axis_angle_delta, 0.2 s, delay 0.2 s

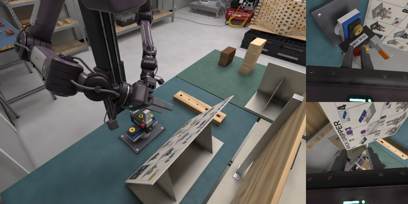R 454 -312 1090, 65 55 -52, -69 15 -70, 45. L 289 -191 920, 37 -77 -52, 69 -15 71, 16. Base. Camera 620 -633 1455, -39 61 -68, 85 53 -2

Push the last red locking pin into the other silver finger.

right position: 0.0 0.0 0.0; rotation: -0.75 -0.65 -0.07 0.1
left position: -0.3 -1.3 0.0; gripper: 0.0
base: 0.0 0.0 0.0
